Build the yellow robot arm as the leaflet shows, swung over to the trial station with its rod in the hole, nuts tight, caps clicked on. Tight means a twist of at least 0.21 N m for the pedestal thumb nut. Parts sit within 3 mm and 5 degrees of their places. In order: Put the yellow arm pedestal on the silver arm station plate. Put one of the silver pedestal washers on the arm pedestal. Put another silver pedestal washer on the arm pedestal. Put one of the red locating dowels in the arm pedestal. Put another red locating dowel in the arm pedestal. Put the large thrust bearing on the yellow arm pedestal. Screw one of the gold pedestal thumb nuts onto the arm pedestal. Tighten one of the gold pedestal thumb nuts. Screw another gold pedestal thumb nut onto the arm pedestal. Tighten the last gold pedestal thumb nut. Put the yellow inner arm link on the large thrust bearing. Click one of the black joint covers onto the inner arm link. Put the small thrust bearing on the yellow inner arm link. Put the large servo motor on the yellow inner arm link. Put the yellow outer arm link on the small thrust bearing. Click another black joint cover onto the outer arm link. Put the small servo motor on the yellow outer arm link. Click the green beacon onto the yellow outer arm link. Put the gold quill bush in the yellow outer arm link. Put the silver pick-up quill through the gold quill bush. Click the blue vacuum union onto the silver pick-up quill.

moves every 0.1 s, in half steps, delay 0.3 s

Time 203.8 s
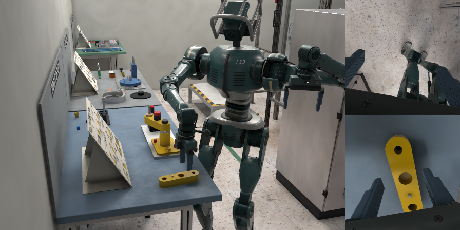C519 R521667563500600501538501408060e501601635 L631606570499600499402500519110e692584600

R502522498
R502544498500498500500
R502556500
R500554500
R500546500
R500532500
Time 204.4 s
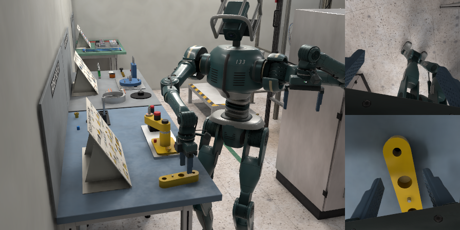C519 R521671563500600501539501408060e502604634 L631606570499600499402500519110e692584600

R500516500
R500506498
hold
hold
R500498500498500500460
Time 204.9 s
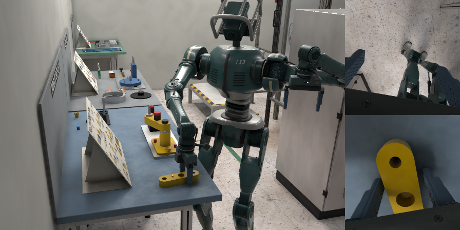C519 R521681563500600501539501408060e506609634 L631606570499600499402500519110e692584600

R500498500498500500460
R500500500500500500460
R500500500502500500460
R500500500500500500490
R500500500500500500490
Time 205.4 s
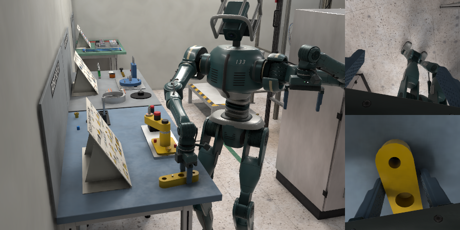C519 R521681562500600500539500408048e506609635 L631606570499600499402500519110e692584600

R500498500500500500490
R500482500
R500462502
R498448504500506500500
R496444508500512500500
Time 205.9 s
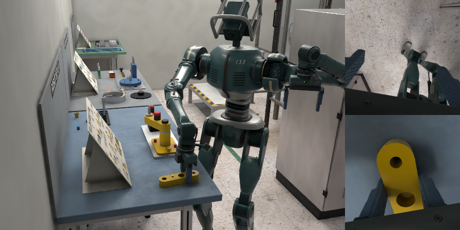C519 R521681563500600500539500408044e506609634 L631606570499600499402500519110e692584600

R491432518500526500500
R485422531500542500500
R482412543500556500500
R480408549500566500500
R478404549500570500500
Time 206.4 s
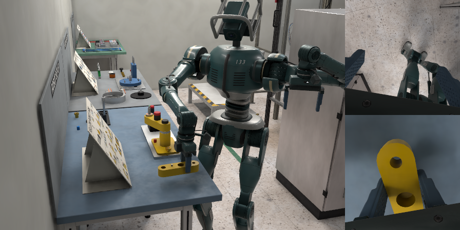C519 R520668565500600500529500404044e498602636 L631606570499600500402499519110e692584600

R478404549502568500500
R478408549502566500500
R480416545500562500500
R486434535500548500500
R491456522502532500500
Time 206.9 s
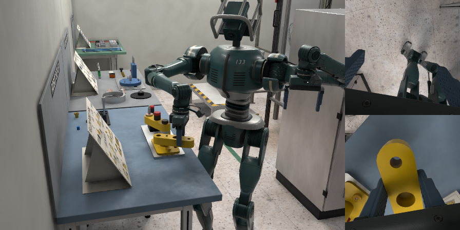C519 R514644577499600500472500404044e482591645 L631606570499600500402499519110e692584600

R495476512502516500500
hold
hold
hold
B499498500
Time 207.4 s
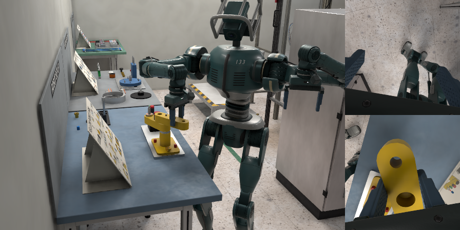C519 R511629585499600500438500422044e476584651 L631606570499600500402499519110e692584600

B495494500
B489489500
B482483500
B477477500
B473472501
B470468501
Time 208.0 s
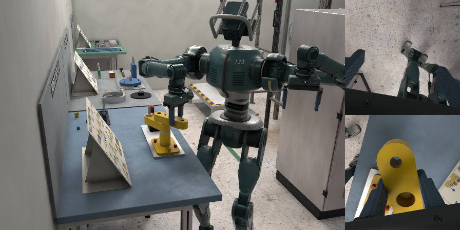C519 R510629587499600501438500422044e475584654 L630606572499600500402499519110e691584603

B468466500
B466465500
B465465501
B466465501
B468467500
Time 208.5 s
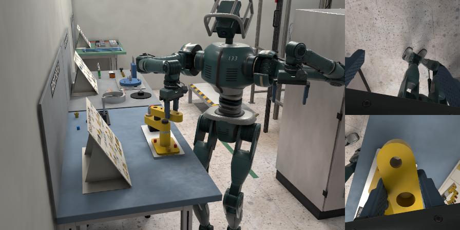C519 R504629608499600501438500421044e469584674 L625606593499600500402499519110e685584624

B471470500
B474474500
B478478501
B483483501
B489489500
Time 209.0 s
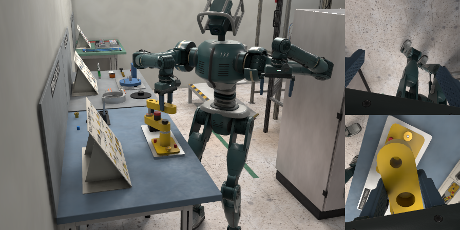C519 R498629633499600500438500421044e463584699 L618606618499600499402500518110e679584649

B496495500
hold
hold
hold
hold
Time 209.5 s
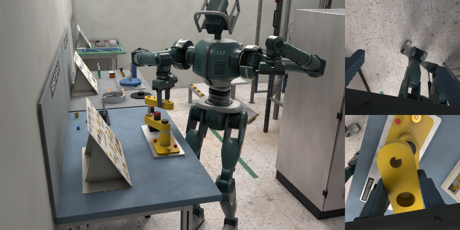C519 R495629644499600500438500421044e460584710 L615606629499600499402500518110e676584660

hold
hold
R496498508500512500500
R493498518500524500500
R487498529500540500500
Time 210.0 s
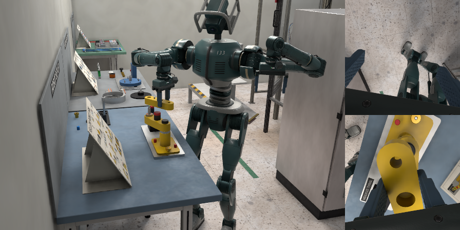C519 R495629643499600500438500421044e460584709 L615606629499600499402500518110e676584659

R486500537502552500500
R482498543502558500500
R480498545500562500500
R480498547500564500500
R482500547502564500500
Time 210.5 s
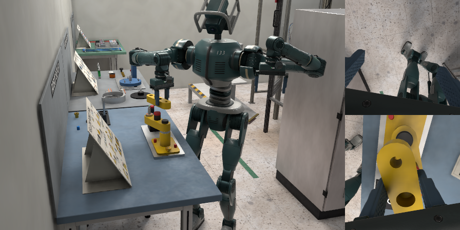C519 R493629649499600501419500441044e456584714 L615606629499600499402499518110e676584659

R484498541502558500500
R484498535500552500500
R487498527500538500500
R493498518502524500500
R498498508502512500500
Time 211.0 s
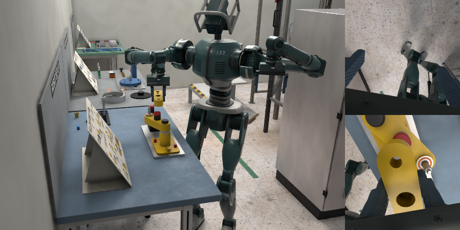C519 R487629660500600501400500495044e448585724 L615606629499600500402499518110e676584659

hold
hold
hold
hold
R483500513
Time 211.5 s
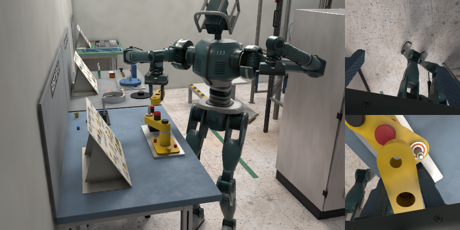C519 R486629665500600501401500516044e446585728 L615606629499600499402500518110e676584659

R465502528
R459502532
R467504525
R483512515
R494520504
R500524500
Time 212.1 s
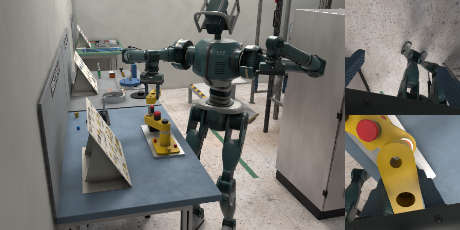C519 R479629670500600501401500516044e443586734 L615606629499600499402500518110e676584659

R500522500
R500516500
R500512500
R502510500
R502510500
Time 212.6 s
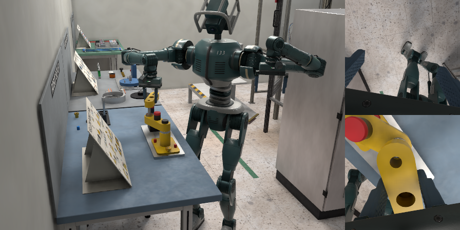C519 R477635671500600501401500515044e442588737 L615606629499600499402500518110e676584659

R500506500
hold
hold
hold
R500500500
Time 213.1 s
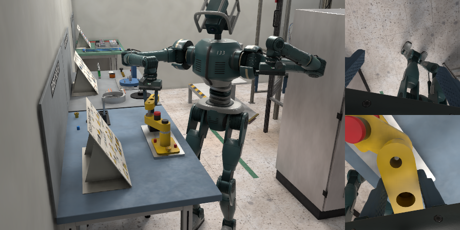C519 R477637671500600501401500515044e442590737 L615606629499600499402500518110e676584659

R500504500
R500522500
R500538500
R500532500
R500518500
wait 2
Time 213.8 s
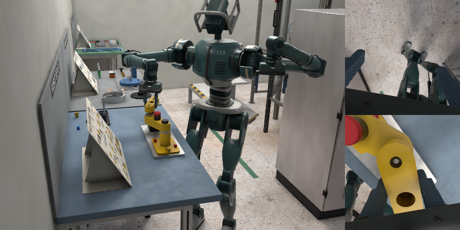C519 R477642670500600501401500515044e442592737 L615606629499600499402500518110e676584659

R500502500500500500510
hold
hold
hold
R500496500
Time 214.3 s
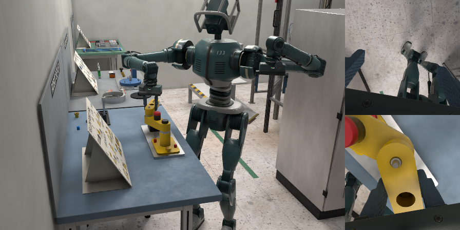C519 R477644670500600500401500515045e442593737 L615606629499600499402500518110e676584659

R500480500
R502462500
R502452502
R498448502
R488450507e498472506
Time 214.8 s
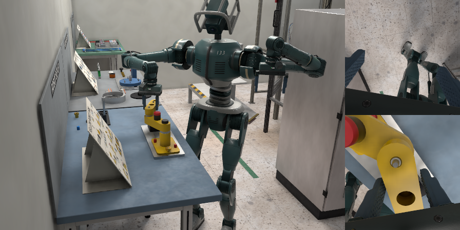C519 R477643670500600501401500515054e442592737 L615606629499600499402500518110e676584659

R475458513
R451476528500502500500
R426494541
R410506550500504500500
R406510554
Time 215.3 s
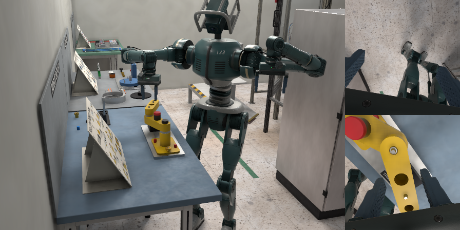C519 R475630672500600501401500515054e441586739 L616606629499600499402500518110e676584660

R406510554500502500500
R406508554500502500500
R404510554502504500500
R404510552
R404510552500504500500
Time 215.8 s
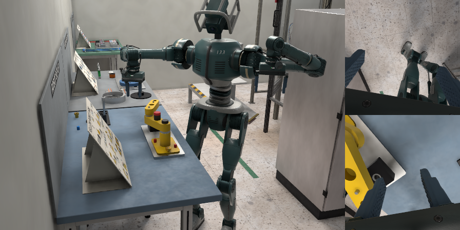C519 R452631685500600500402500518054e437587758 L615606629499600499402499518110e676584660

R406508554
R406508554500502502500
R404508554500504502500
R404510554
R404510554
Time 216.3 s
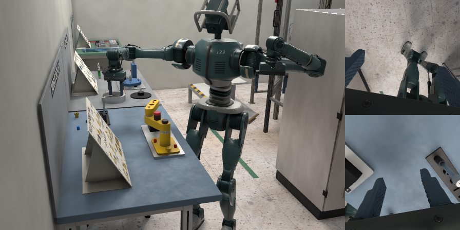C519 R426633699501600501402501521054e438589773 L615606629499600499402499518110e676584660

R406510552500504500500
R410516550
R426546541500502502500
R445576530
R461596522500502502500e498516492
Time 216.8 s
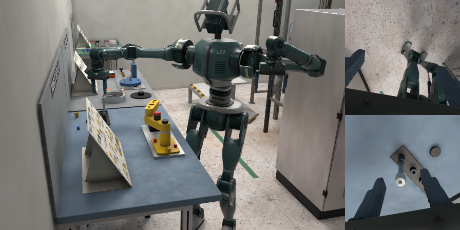C519 R400636713501600500403501524054e438589778 L615606629499600499402499518110e676584660

R469600517
R471596515
R473592513
R478572511
R486548507
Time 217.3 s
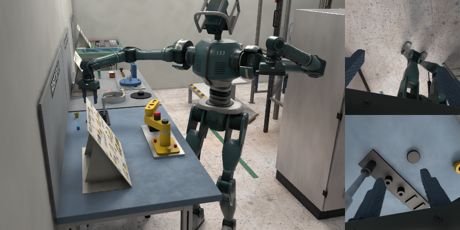C519 R386655721501600500403501525054e438593775 L615606629499600499402499518110e676585659

R494522504
R498508502
hold
hold
hold
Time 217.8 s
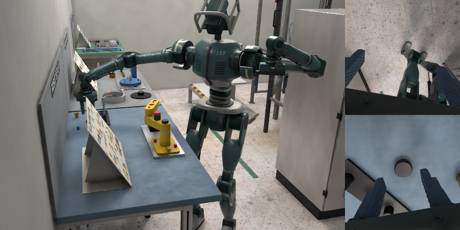C519 R381672724501600500403501525054e438599770 L615606629499600499402499518110e676585659

hold
R500498498
hold
hold
hold
R500516502502502500494
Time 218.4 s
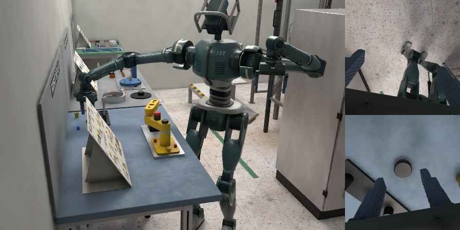C519 R381672724501600500403501525054e438599770 L615606629499600499402500518110e676585659

R500534502
R500542502
R500538502
R500530502
R500524500
R500514500
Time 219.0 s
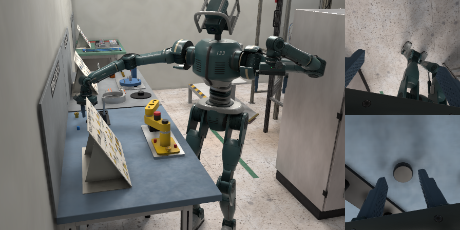C519 R381678724501600501404501526048e438601767 L615606629499600499402500518110e676585659

hold
hold
hold
R500500500500500500460
R500500500500500500460
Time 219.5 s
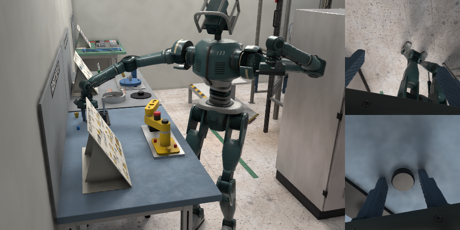C519 R381683724501600501404501526048e439604766 L615606629499600499402499518110e676585659

R500500500500500500460
R500500500500500500462
hold
hold
R500488500
R500470500
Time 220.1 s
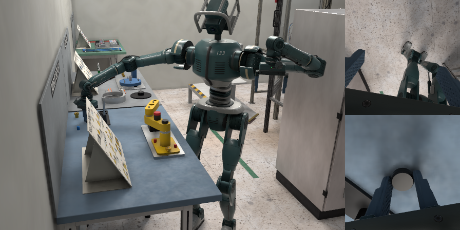C519 R381683724501600501404501526033e439604766 L615606629499600499402500518110e676585659

R502454500
R504448498
R510438494
R519424487
R527410481
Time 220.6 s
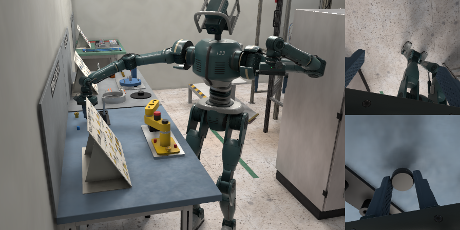C519 R381676724501600501403500526033e438601768 L615606629499600499402500518110e676585659

R533400477
R537398474500502498500
R541400474
R552414464
R568440453500502500500e498482498
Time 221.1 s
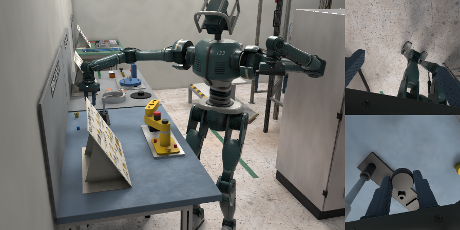C519 R388653719500600501404500526033e438594775 L615606629499600499402500518110e676585659

R584462442e498488492
R591480440500502498500e495494484
R593490438500502498500e497498476
R593494436500502498500e497498468
R591494436500502500500e498500462
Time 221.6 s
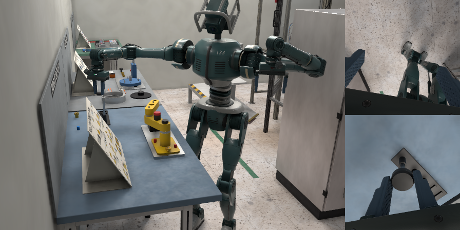C519 R405635708500600501404499528033e438589776 L615606629499600499402500518110e676584660

R593494436500502500500e498498454
R593494438500502498500e498498450
R593492438500502498500e499498442
R593492438e503498438
R593494438500502500500e507492430
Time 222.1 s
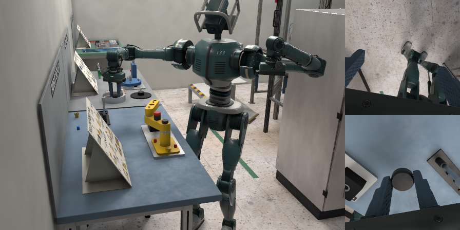C519 R431633691500600501405499530033e437588767 L615606629499600499402500518110e676584660

R593494436500504500500
R593492436
R589492438
R586494442500502500500
R574494451
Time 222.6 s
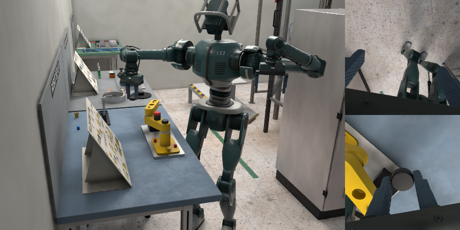C519 R456631674500600502405499533033e439587749 L615606629499600499402499518110e676585659

R554496464498502498500
R531498479
R512500491
R502500498500500500500
hold
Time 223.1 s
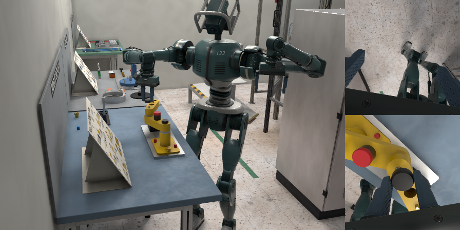C519 R475630662500600501406500534033e445586731 L616606629499600499402500518110e676585659

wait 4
R500500502
hold
hold
hold
R500514500
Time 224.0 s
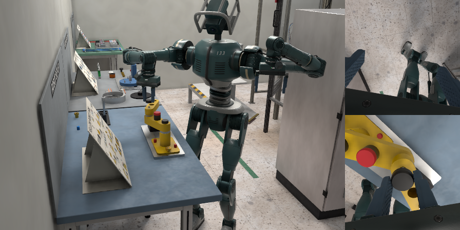C519 R476630662500600501406500534033e445586730 L615606629499600499402499518110e676585659

R500528500
R500530502
R500524500498500500500
R500520500
R500518500
R500516500
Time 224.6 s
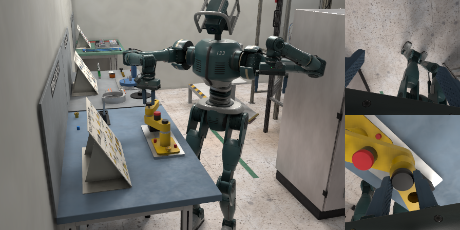C519 R476634662500600501406500534033e445588730 L615606629499600499402500518110e676585659

R500516500
R500518500
hold
R500516500502500502500
hold
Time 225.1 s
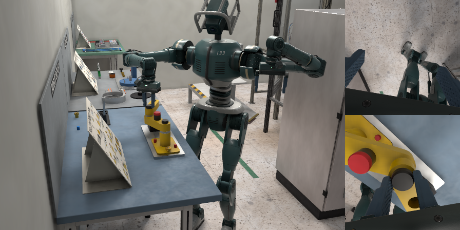C519 R476637662500600500406501534033e445589731 L616606629499600499402499518110e676585659

R500514500
R500506500
R500496500
R500494500
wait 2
R500496500500500500510
hold
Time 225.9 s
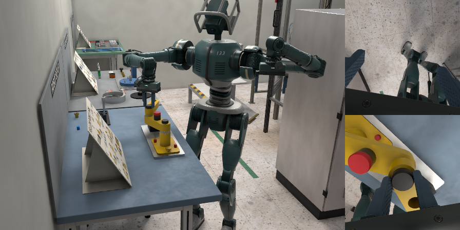C519 R476637662500600500406500534033e445589731 L615606629499600500402500518110e676585659

hold
hold
R500490500
R500472500
R498458502500498500500
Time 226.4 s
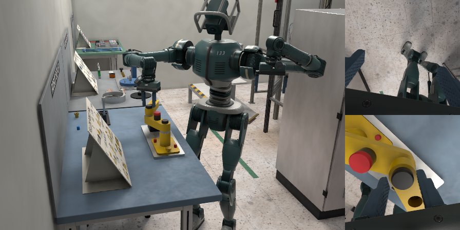C519 R476637662500600500406500534043e445589731 L615606629499600499402499518110e676585659

R496454510500494502500
R487466529498486502500
R472490553496474500500
R461512574494464500500
R458526588492456500500
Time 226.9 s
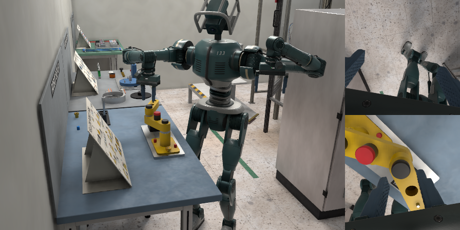C519 R475628663499600500405499531043e445586731 L616606629499600499402499518110e676585659

R460532594492452500500
R462534596492452500500e488510629
R468534595492452498500
R476536599492452498500
R484538599492452496500
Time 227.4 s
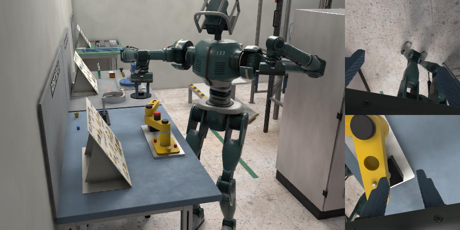C519 R465632685500600493400500494043e438589755 L615606629499600500402499518110e676585659

R490538601492452496500
R496538600494450496500
R502540602494450494500
R506540602494452494500
R511538604494452494500
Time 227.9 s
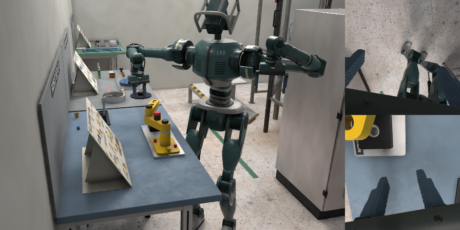C519 R460642711508599486413500451043e442590791 L615606629499600500402499518110e676584659

R517536603494452492500e574480583
R522536601496452492500e573484573
R526536599496454492500
R526534595498456492500
R523528579498462494500
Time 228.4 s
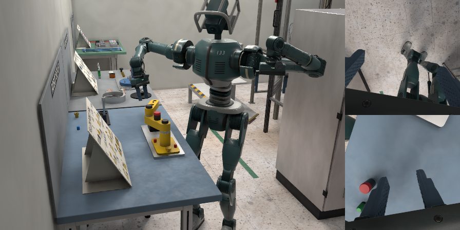C519 R462653739521597486443501418043e460584818 L615606629499600499402499518110e676584659

R517520559500472496500
R510512536500484498500
R505506514
R500502502500498500500
R500500500
